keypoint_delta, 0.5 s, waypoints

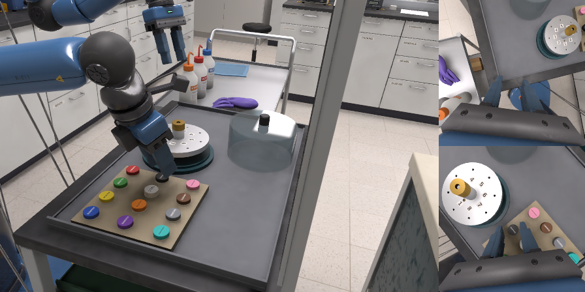R -86 356 548, 28 93 26, 68 0 -74, 34. L -102 259 898, 26 94 -23, -66 0 -75, 40. Base. Camera 417, 3 50 87, 100 -6 0

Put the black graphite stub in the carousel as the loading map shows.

R501519501511502485486501511 L500500500 B500500500
